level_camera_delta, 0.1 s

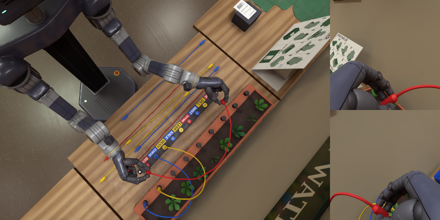R -57 787 -81, 93 34 -17, -15 -8 -99, 9, tips 15 34 124, 24 58 125, 6 57 125, -10 42 56, -22 42 51. L 252 801 206, 55 54 -64, -84 32 -44, 9, tips 15 -35 124, 24 -60 125, 7 -59 126, -10 -43 56, -22 -41 51. Base. Camera 1932, 2 98 20, 100 -2 0

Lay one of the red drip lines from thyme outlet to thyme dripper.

R533519475501508488491t502518494i498491496m499491496r500500500l500500500 L462529464475497498491t502481493i499508496m499511495r500500500l500500500 B500500500
